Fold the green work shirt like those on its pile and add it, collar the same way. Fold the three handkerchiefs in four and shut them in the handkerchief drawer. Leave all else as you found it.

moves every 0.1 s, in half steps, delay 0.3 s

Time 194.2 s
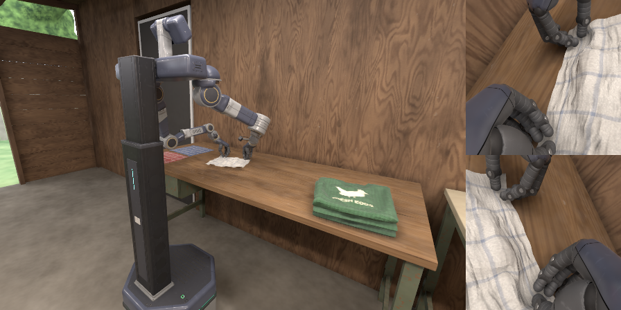C515 R528608621499600502467498594013t515534623i521561625m504563625r487564621l472566609e535534523 L489608638502600501406502467012t515465623i521439625m504438625r487436622l472434609e403571583

R494504500t502516495i500493497m500496498r500494500l500494500 L502506496t501490498i500503499m500501499
R494506500t502516495i500493497m500496498r500495500l500495500 Lt502487496i500505498m500502499r500504500l500504500
Rt500506498i500497499m500498499 L500504498t501492497i500504499
Rt499488503i500507502m500503502r500504500l500504500 Lt500498499i500501500
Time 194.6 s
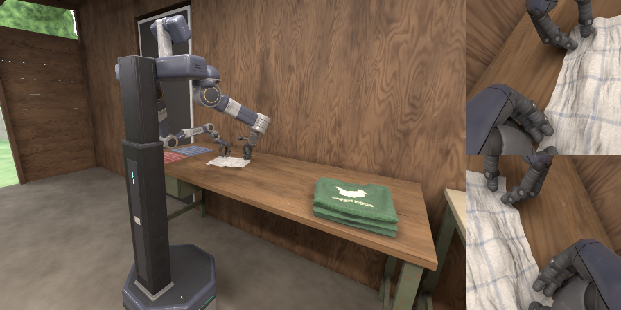C515 R528608621500600502467498594008t515536623i521559625m504561625r487560621l472561609e535534523 L489608638502600501406502467010t515464624i521440625m504439624r487440622l472438609e404571584

Ri500508502m500503502 Lt500503501i500499500
R498500498t499488503i500511503m500505502r500507500l500506500 Li500499501m500499501
R498494498t499491502i500510502m500505501l500504500 L498494498t500505502i500498501r500499500l500499500
R498486498t500489502i500512502m500508501r500505500l500505500 L498486498t499510502i500494501m500496501r500494500l500494501
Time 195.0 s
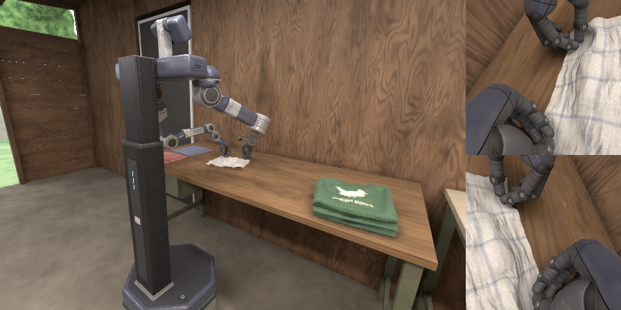C515 R527608622499600502467498594003t516540622i521556624m504559624r487559621l472561609e535534523 L490608638502600501406502467000t516456621i521444624m504441624r487443622l472441609e404571584

R498480498t500494501i500509501m500504501 L500478500t499513502i500492501m500495501r500492500l500492500
R498478498500502500500t500497500i500501500m500503500r500503500l500503500 L498476500t499509502i500495501
R500484496500510500500i500497499 L496484498500490500500t500507501i500495501m500496500r500495500l500495500
R502492494500518500500t500498499i500498499m500502499r500503500l500503500 L496494498500482500500t500505500m500496500r500496500l500496500
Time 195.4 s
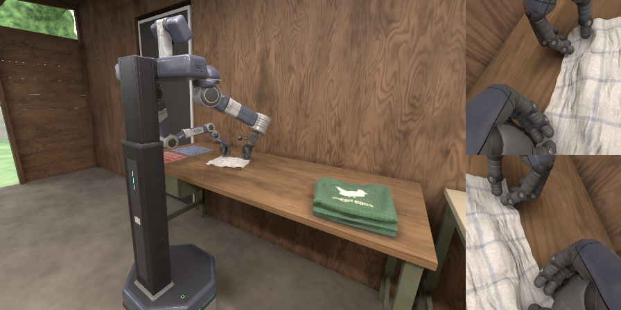C515 R527606622499600501467499594026t515527625i521570626m504567626r487566621l472567609e536533523 L490606638502600501406502467014t515466623i521438625m504437625r487438622l472436609e404570584

R502496494500522500500e510482492 L498498498500478500500i500496500r500496500l500496500
R502496494502522500500t500497500i500502500m500502500r500503500l500503500 L496498500500476500500t500503500m500498500
R504498492500522500500m500502500 L496498500500478500500t500503500i500497500m500497500r500497500l500497500
R504498492500524500500t500497500i500503500m500503500r500503500l500503500 L496498500500478500500t500504500i500497500m500496500r500497500l500497500
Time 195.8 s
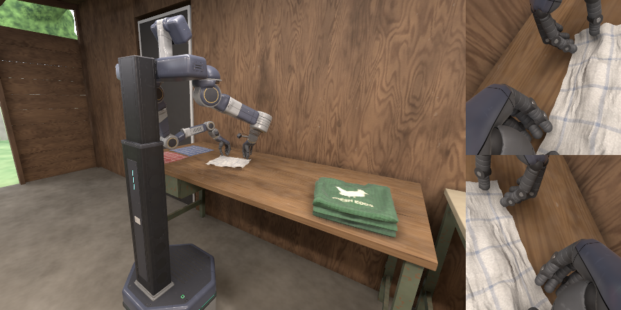C515 R528604621499600501476499597027t515526624i521568626m504568625r487568621l472570609e538530521 L489604638501600501409502458026t515473624i521433626m504433625r487433622l472431609e404571583

R502496494500524498500 L498496498500478500500
R502496494500522500500t500497500i500503500m500503500r500503500l500503500 L496496498500478500500t500503500i500497500m500497500r500497500l500497500
R502498494500522500500 L496498500502478500500
R502498494500522500500e502492502 L496498498502478500500
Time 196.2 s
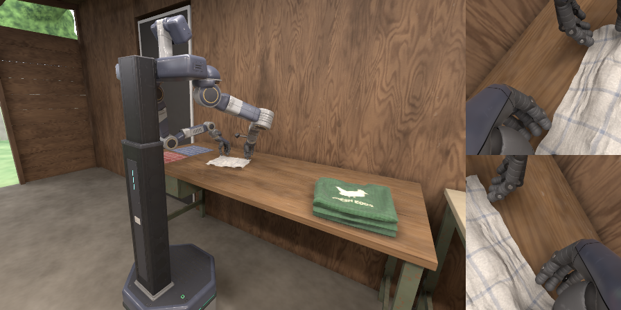C515 R529603620500600502493498600033t515523624i521571626m504571625r487572621l472573609e540526519 L489604638501600501418501443033t515477624i521429626m504429625r487429622l472427609e404571581

R500498496500514500500 L498498498500486500500
R500498498
R498498498 L498500500
hold
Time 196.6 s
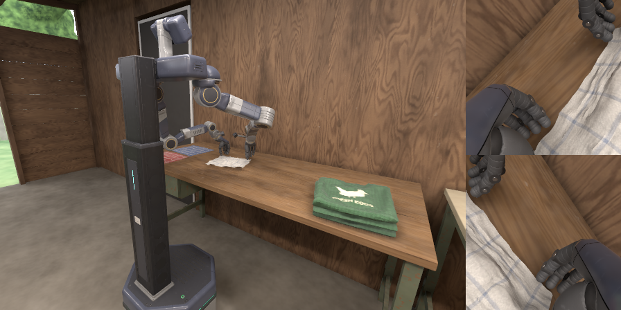C515 R530603619500600502509498600038t515521624i521573626m504573625r487574621l472575609e540525519 L488603638501600502428502431038t515479624i521427626m504427625r487426622l472425609e404572579

hold
hold
R498508498 L494508496
R498518498 L490518494
R496522498 L490522494
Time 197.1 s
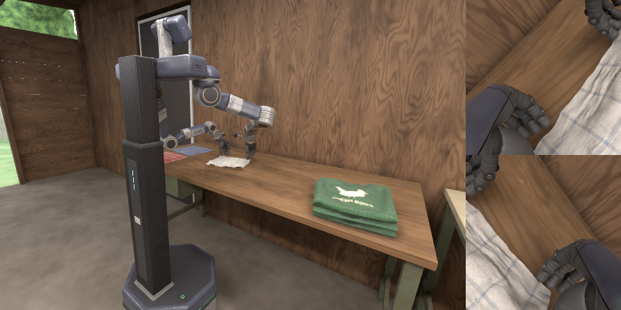C515 R530603619500600502510498599038t515520624i521573626m504573625r487574621l472575609e540525519 L488603638501600501429502430038t515479624i521427626m504427625r487426622l472425609e404572579

R498520498 L492520496
R498512498 L494512496
hold
hold
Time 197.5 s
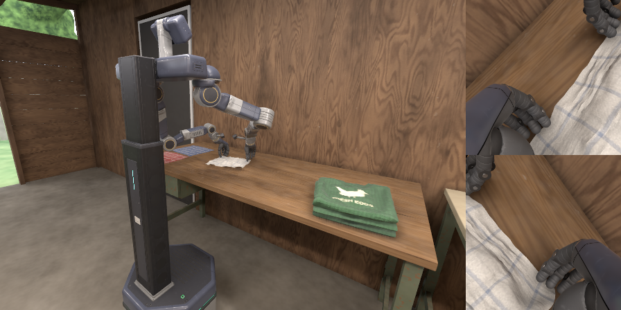C515 R530608618500600502510498599038t515521624i521573626m504573625r487574621l472575609e539527519 L487608637501600501428502430038t515479624i521427626m504427625r487426622l472425609e402572577

Lt501502501
Rt501502500i500497500m500497500r500497500l501498500 Lt501500501i500501500r500503500l500503500
R498502498t501506500m500499500r500494500l501494500 L496504498t501493499i500505499m500502499r500507500l500506500
R498502496t500502500i500498500m500498500r500498500l500498500 L494504496t501486497i500508498m500504499
R498504496t501507499i500496499r500495500l500495500 Lt501483496i500509498m500505499l501504500
Rt501513497i500493498m500496499r500496500l500496500 Lt501490498r500502500l501503500
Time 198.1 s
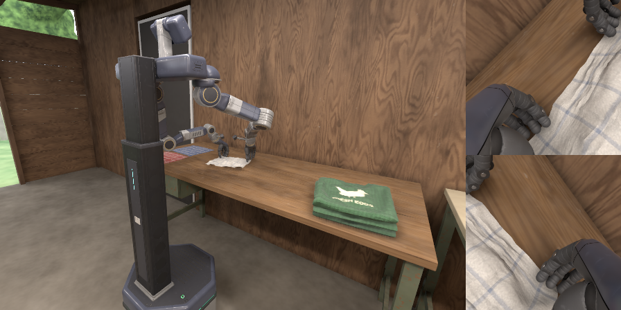C515 R530607618500600502510498599035t515522624i521571626m504572625r487571621l473573609e539528520 L486607637501600501428502430035t515478624i521429625m504427625r487430622l472428609e402572577

Rt501511498 Lt500499500i500502500m500502500r500503500l500503500
Rt500505500i500498500m500498500r500498500l500498500 L498500498t499514503i500492502m500497501r500495500l500495500
R498500498t500498501r500497500l500498500 Li500490502m500496502
Rt500496501l500498500 Li500490502
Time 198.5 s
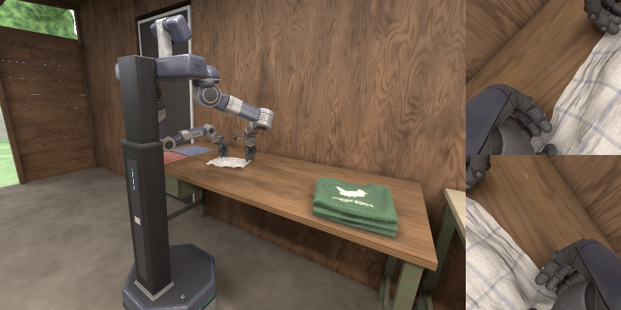C515 R530608618500600502510498599019t516533622i521565624m504569624r487566621l472568609e539528519 L486608636501600501428502430014t516463621i521437624m504432624r487434622l473432609e402573577

R498500496 L498502498t500504501i500496501m500502500r500501500l500501500
R498500494t499495501i500502500r500502500l500502500 L496502496t500497500i500502500m500501500r500506500l500506500
Rt499494502i500503501r500505500l500504500 Lt501490498i500506499m500502499
Rr500505500l500505500 Lt501485497i500509498m500503499
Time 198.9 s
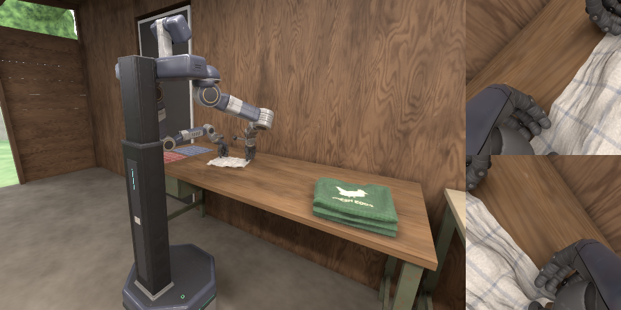C515 R530608618500600502510498599020t516531623i521565625m504568625r487563621l472566609e539528519 L486608636501600501428502430031t515475624i521428626m504429625r487429622l473427609e402573576

Rt500494501 Lt501489497r500502500
Rt500494501 Lt500496499l500502500
Lt500502501i500501500r500502500
Rt500495501 L498500498t499505502i500499501l500502500
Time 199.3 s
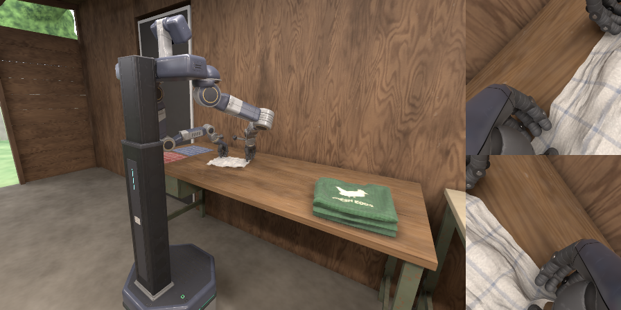C515 R530608618500600502510498599024t515529624i521568625m504568625r487568621l472570609e539528519 L486608636501600501428502430015t516463622i521435624m504432625r487435622l472433609e401573576

R498504496t500502499i500498499r500494500l500494500 L496500498t500500501i500501500m500502500r500502500
R498504494t501511498i500494499m500498500 L496500496t500498500l500502500
R498502492t501518495i500490498m500496499 L496502496t500499500i500501500r500502500
R498502496t502522493i500489497m500494498 Lt500502501l500502500
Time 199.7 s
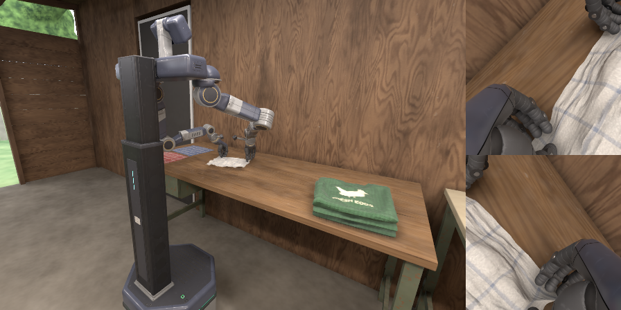C515 R530608617500600502510498599026t515527624i521568625m504568625r487567621l472570609e539528519 L486608636501600501428502430015t515464623i521436624m504434624r487437622l472435609e401573576

Rt501513496m500495499r500498500l500498500 Lt500503501i500499501m500500501
Rt500501500i500498500m500498500r500497500l500497500 Lt500503501r500501500
Rt499496502i500500501l500497500 Lt500503501r500501500l500501500
Rt499494503m500500501r500497500l500497500
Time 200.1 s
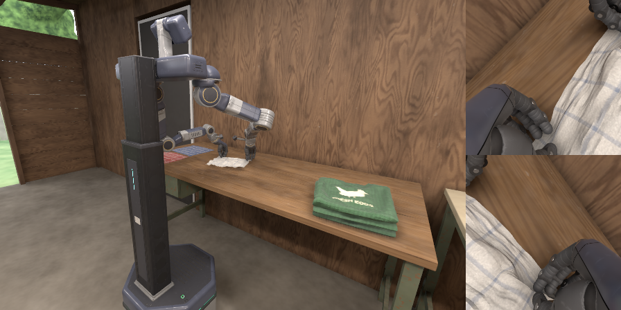C515 R530608617500600502510498599000t516545620i521558623m504562623r487562621l472564609e539528518 L485608635501600501428502430013t516464623i521437625m504435625r487439622l472437609e401573576

Rt499494503i500501501 Lr500501500l500501500
Rr500498500l500498500 Lt500503500
Rt500497501r500498500l500498500
Rt500497501r500498500
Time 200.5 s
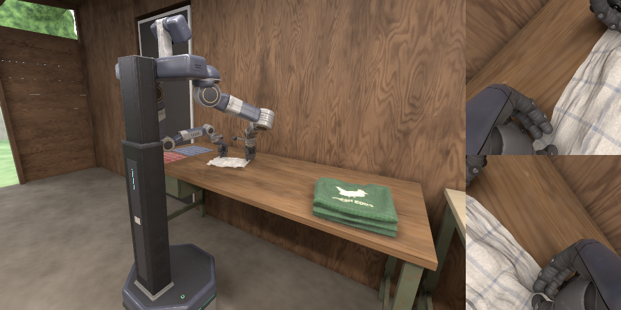C515 R530608617500600502510498599006t515539623i521558624m504562624r487559621l472561609e539528518 L485608635501600501428502430014t516465623i521437625m504435625r487440622l472438609e401573576

Rt500497501 Lt500501501
Rt500496501i500501501
hold
Ri500502500 L498498500t500502500
Rt500496501i500503500m500500501r500503500l500503500 L498492500t500504500i500498500r500497500l500497500
Ri500502500m500499501r500504500l500504500 L498484500t499506500i500497500m500498500r500493500l500493500
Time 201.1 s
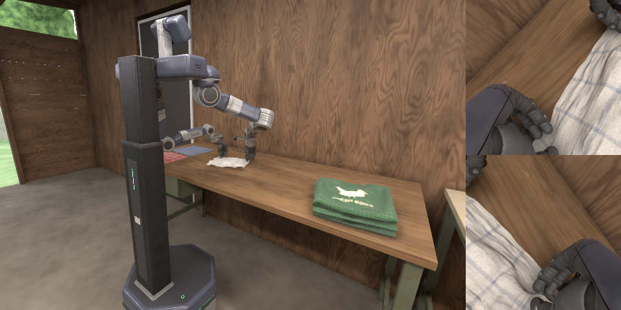C515 R530608617500600502510498599008t515537623i521558625m504562625r487557621l472559609e540528518 L485608635501600501428502430016t516466624i521437625m504435625r487440622l472439609e401573576

Rr500504500 L498478500t500506500i500497500r500492500l500492500
Rt500498501i500501500r500498500l501497500 L498482498t500506500i500495500m500496500r500492500l500492500
Rt501510497i500495499m500498499 L496490496502500498500
Rt503524490i499487495m500494497 L494498494t500505500i500495500m500495500r500495500l500495500
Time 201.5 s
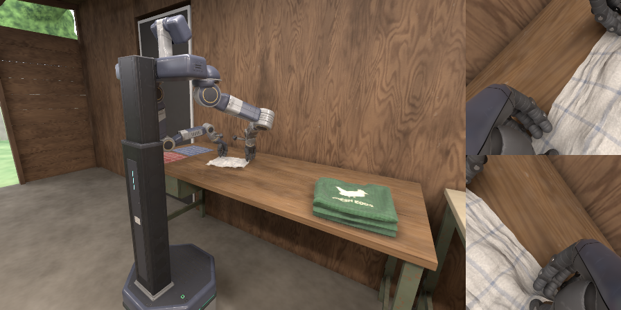C515 R530608617500600502510498599011t515536624i521561625m504562625r487560621l472562609e540528518 L485605635501600501428502430024t515472624i521434625m504433625r487434622l472432609e401573576

Rt505536480i499480491m500490495 L492500494502500498500
Rt505532480i499481491m501490496r500499500 L492498494t500505500i500496500m500495500r500496500l500496500
L492498494502500498500m500497500
Rt505530481i499480491r500498500l500499500 L494498494502500496500t500505500i500495500m500496500r500496500l500495500
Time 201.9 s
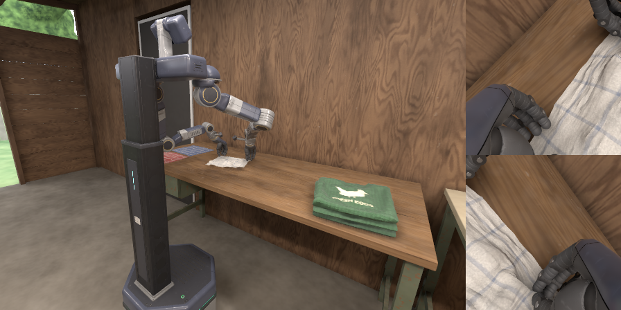C515 R530608617500600502510498599000t516545621i520557624m504556623r487557621l473558609e540528518 L484604634502600502428503430035t515478624i521428625m504428625r487427622l472426609e400573575

Rt505530481i499479491m500493497l500498500 L494498494m500497500
Rt505530481m500492497r500498500 L494498494
Rt506525484i495479491r500498500l500498500
Rm500492497l500498500
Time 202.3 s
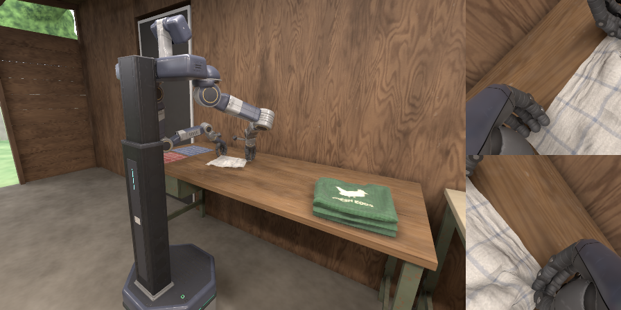C515 R530608617500600502510498599000t515552618i524556624m505554622r487555621l473557609e540528518 L483604633504600504429506430045t515483624i521423625m504423625r487423622l472421609e398574573

Rr500498500
Rt506523485i495479490m501491497l500498500
Rt505515490m501492497r500498500
Ri497486493
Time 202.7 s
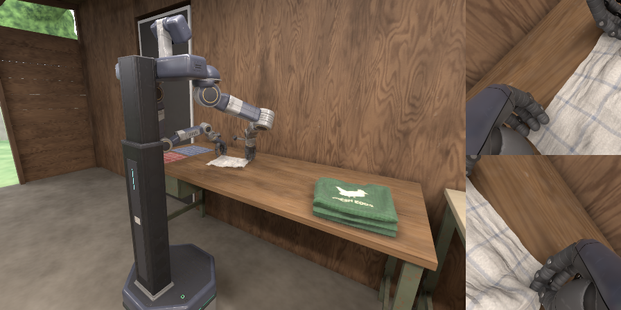C515 R530608617500600502510498599000t515562614i523549622m504552622r487553621l473555609e540528518 L483604633504600504429506430046t515483624i521422625m504423625r487423622l472420609e398574572

Rt500481511i499505504m500501503r500497500l500496500
Rt501482510i499503503m500499502r500495500l500495500 L500500500
Rt502485509i499500502m500499502r500496500
Rt501488507i499495499m500497501
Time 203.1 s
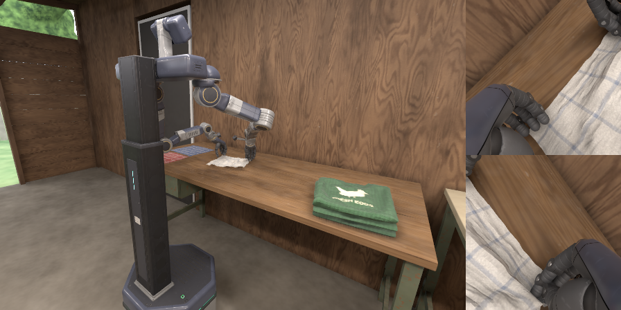C515 R530608617500600502510498599000t514560617i522552625m504551624r487550622l472552610e540528518 L483604633504600504429506430046t515483624i521422625m504423625r487423622l472420609e398574572

Ri499493498m500496501
Rt503498500i498490496m501498499
Rt505517491i497480492m502492496
Rt507531479i495472486m502488493
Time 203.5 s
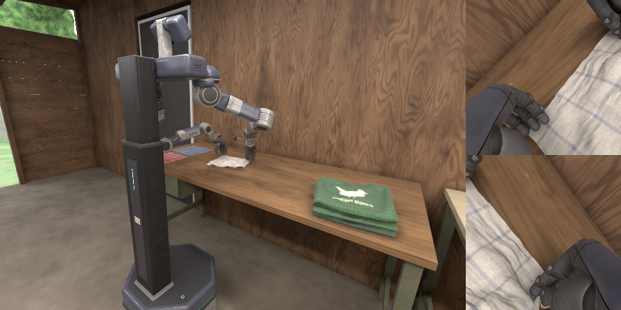C515 R530607617500600502510498599000t513556621i522553626m503548625r487547621l472549609e540528518 L483604633504600504429506430046t515483624i521422625m504423625r487423622l472420609e398574573

Rt507531479i496471485m501487493
hold
hold
hold
